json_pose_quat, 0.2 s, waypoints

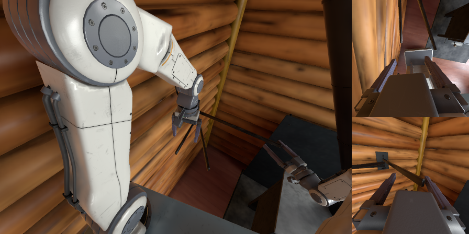R 800 -282 1032, 79 61 0, 61 -79 0, 80. L 593 132 1158, 0 0 -100, 0 -100 0, 80. Camera 238 50 1596, 70 24 -67, 34 -94 1
{"right": {"position": [0.800, -0.282, 1.032], "rotation": [0.227, -0.668, -0.229, -0.670], "gripper": 0.080}, "left": {"position": [0.593, 0.132, 1.158], "rotation": [0.001, 1.000, 0.001, 0.002], "gripper": 0.080}}

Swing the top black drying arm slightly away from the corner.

{"right": {"position": [0.770, -0.269, 1.032], "rotation": [0.229, -0.668, -0.232, -0.669]}, "left": {"rotation": [0.001, 1.000, 0.001, 0.001]}}
